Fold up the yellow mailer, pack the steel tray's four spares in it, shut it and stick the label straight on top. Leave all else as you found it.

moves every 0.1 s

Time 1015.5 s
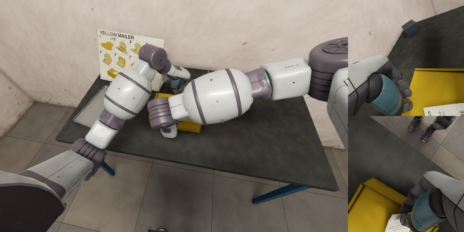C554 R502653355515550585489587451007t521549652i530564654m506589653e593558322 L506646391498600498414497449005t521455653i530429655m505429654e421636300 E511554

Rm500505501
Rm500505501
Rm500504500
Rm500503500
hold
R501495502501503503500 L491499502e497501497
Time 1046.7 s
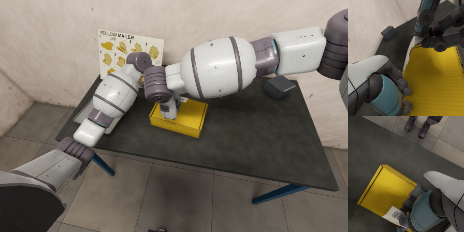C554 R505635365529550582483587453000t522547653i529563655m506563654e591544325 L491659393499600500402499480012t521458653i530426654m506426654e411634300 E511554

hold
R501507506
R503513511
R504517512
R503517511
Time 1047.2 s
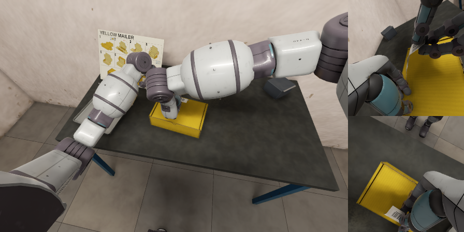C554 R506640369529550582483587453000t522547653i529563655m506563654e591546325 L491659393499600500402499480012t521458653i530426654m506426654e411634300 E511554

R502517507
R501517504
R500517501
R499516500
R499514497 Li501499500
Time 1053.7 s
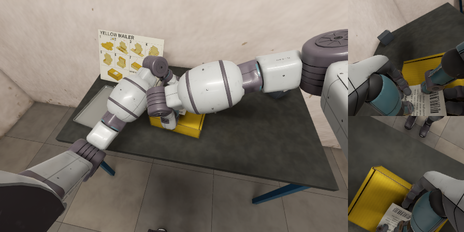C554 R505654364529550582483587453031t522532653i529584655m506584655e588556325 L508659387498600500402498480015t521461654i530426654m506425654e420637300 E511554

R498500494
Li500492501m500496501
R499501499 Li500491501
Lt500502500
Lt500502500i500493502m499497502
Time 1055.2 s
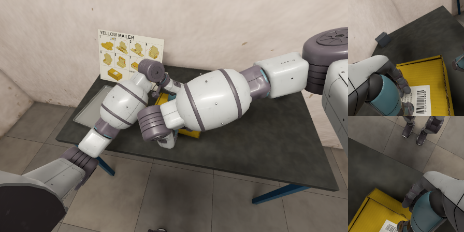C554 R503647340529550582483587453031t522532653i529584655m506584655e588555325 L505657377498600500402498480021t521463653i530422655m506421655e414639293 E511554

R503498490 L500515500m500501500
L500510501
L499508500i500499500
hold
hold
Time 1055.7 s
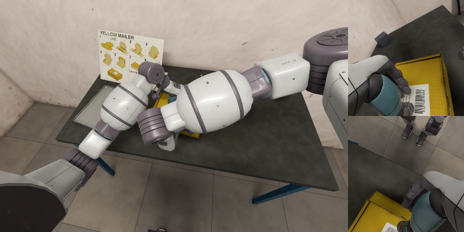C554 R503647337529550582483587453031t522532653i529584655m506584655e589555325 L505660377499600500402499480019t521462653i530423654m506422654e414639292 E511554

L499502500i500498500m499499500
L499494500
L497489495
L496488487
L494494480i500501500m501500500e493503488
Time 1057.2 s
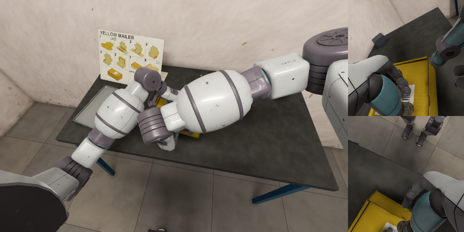C554 R503647337529550582483587453031t522532653i529584655m506584655e589555325 L502660368498600500402498480019t521462653i530423654m506423654e410642285 E511554

hold
Li500497501
Lm500498501
L499505500t501497500i500500501m500501501
L499498500t500494500i500503501m500504501
L500492500i500504500
L500491500t500495500i500506500m500506500
Lt500498499i500503499m500502499
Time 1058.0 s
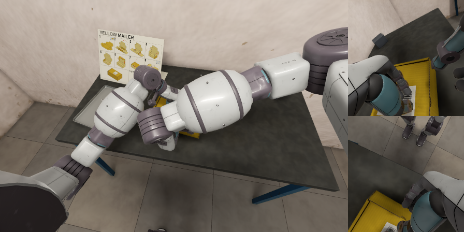C554 R503647337529550582483587453031t522532653i529584655m506584655e589555324 L502658367498600500402498480010t521457653i530426655m505426655e409641286 E511554

L500504499t501495499i500505499m500503499
L501509499t500500499i500501500
L501512499t500497500i500502500m500502500
L500511500t500497499i500502499
hold
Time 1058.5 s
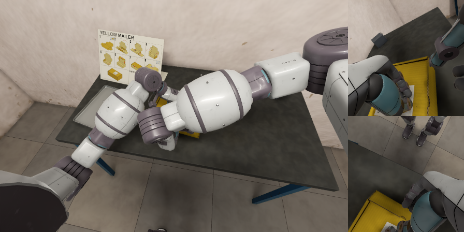C554 R503647337529550582483587453031t522532653i529584655m506584655e589555325 L503660368498600500402498480002t522454653i530431654m506430654e410641285 E511554

L498507500t500497499i500502499m500501500
hold
L498505500i500501500
L498497500
L499489502
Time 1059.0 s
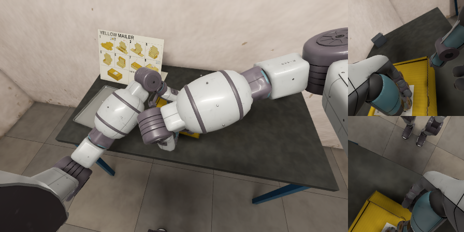C554 R503647337529550582483587453031t522532653i529584655m506584655e589555325 L502659367498600499402498480000t522450652i530433653m506432654e409641285 E511554

L502486509i500501500
L505490516t500504502i500497502m500498501
L507497520i500497501e514496516
L507501520e514497513
L504507513t500501500
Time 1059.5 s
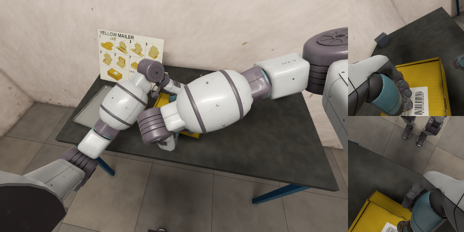C554 R503647337529550582483587453031t522532653i529584655m506584655e588555325 L505656376498600499402498480004t522454654i530430654m506430655e414639292 E511554

L501511505
L500511500
hold
L500501500
hold
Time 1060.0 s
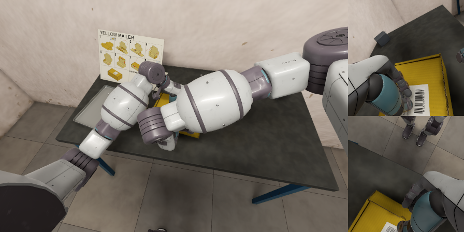C554 R503647337529550582483587453031t522532653i529584655m506584655e589555325 L505659377498600500402498480004t522454653i530430654m506430655e415639292 E511554

R500500500 L500500500
R500500500 L500503500
L499507500
L499508499
hold
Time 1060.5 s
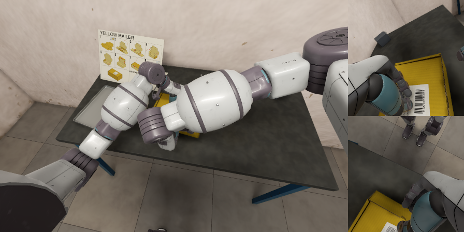C554 R503647337529550582483587453031t522532653i529584655m506584655e589555325 L505660377498600500402498480003t521454653i530430654m506430654e415640292 E511554

hold
hold
L499501499
L499493500i500500501
L501488506
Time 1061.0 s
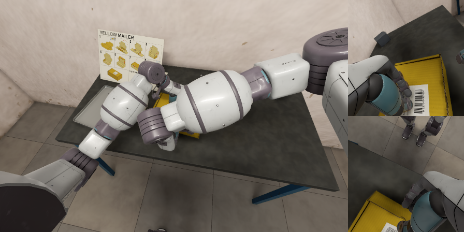C554 R503647337529550582483587453031t522532653i529584655m506584655e589555325 L505659376498600499402498480004t521454653i530430655m506430655e414639292 E511554

R500499500 L504487513
L506494518
L507500520
L505506515
L503511507
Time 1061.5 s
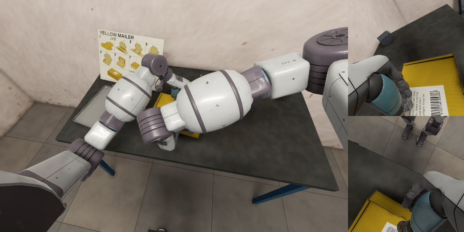C554 R503647337529550582483587453031t522532653i529584655m506584655e588555324 L507657385498600499402497480004t521454653i530430655m506430655e419636299 E511554

L500513501
L499512500
L499508500
Li500499500
L499508500
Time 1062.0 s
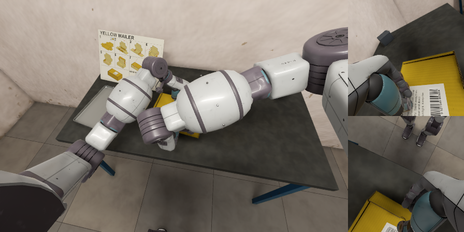C554 R503647337529550582483587453031t522532653i529584655m506584655e588555325 L508660386499600500402499480003t521454653i530431655m506430654e419637299 E511554

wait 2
Li501498500
hold
Li501497500
R500499501
Li500498501m501499501
hold
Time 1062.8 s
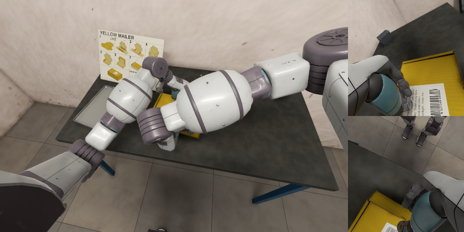C554 R503647337529550582483587453031t522532653i529584655m506584655e589555325 L508660386498600500402498480003t522454653i530430654m506430654e419637299 E511554

Li499499501
Lm500498501
R507497501t500497500i500503500m500503500 L499502500t500504501i499494501m500494501
R523489499t500494500i500506500m500507500 L498487500t500509501i499489501m499489501
R537482498t500490500i500509500m500510500 L496470500t500512500i500485500m499485500
R543478496t500489500i500511500m500511500 L489459500500499500500t500511500i500488500m499488500e494491509
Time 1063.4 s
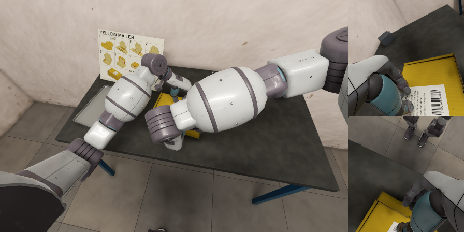C554 R510643336529550582483587453039t521528653i529588655m506588655e598550321 L507656385498600499402498480016t521459654i529423655m506423655e418635300 E511554

R543480494t500490500i500510500m500509500 L478462498500497500500t500510500i501491500m500491500e488493504
R542481495 L465468497500495500500t500510500i500492500m500492500
R541480496 L457471498500493500500t500510500i500493500m500493500
R541480496 L455473499499493499500
R536483497e533480475 L455473499499493499500
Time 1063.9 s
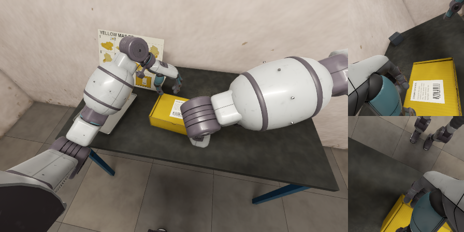C554 R534631333528550582483586453061t521517653i530599655m506599655e621539308 L489636384499600500404499471048t521476653i530408655m506408655e407632299 E511554

R520491498 L456472499500493499500
L462477499500495500500
R499501500 L478489500499497500500
hold
hold
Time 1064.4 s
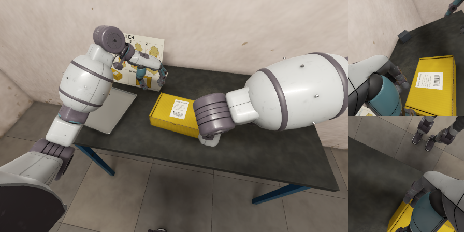C554 R539629333529550582483587453062t521517653i530599655m506599655e626536305 L475626384501600500407501463050t521477653i530407655m505407655e398629297 E511554

L502500500
hold
hold
R499501499
L499500500
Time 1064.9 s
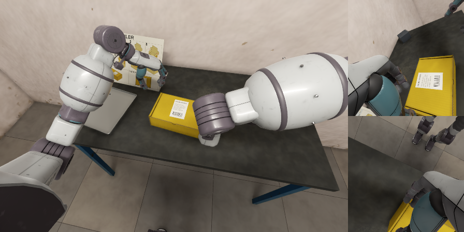C554 R539629333529550582483587453062t521517653i530599655m506599655e626536305 L475626384500600500407500463050t521477653i530407655m505407655e397629297 E511554

R500501499
hold
hold
hold
hold
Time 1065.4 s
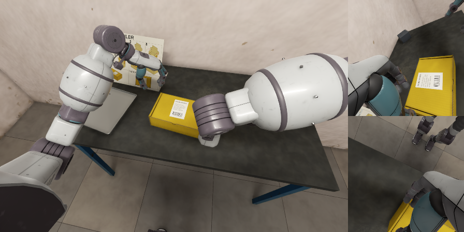C554 R539629332529550582483587453062t521517653i530599655m506599655e625536305 L474626384500600500407500463050t521477653i530407655m505407655e397629297 E511554

hold
hold
hold
hold
hold
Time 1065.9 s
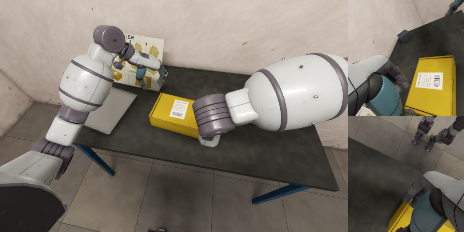C554 R539629332529550582483587453062t521517653i530599655m506599655e626536305 L474626384500600500407500463050t521477653i530407655m505407655e397629297 E511554

done
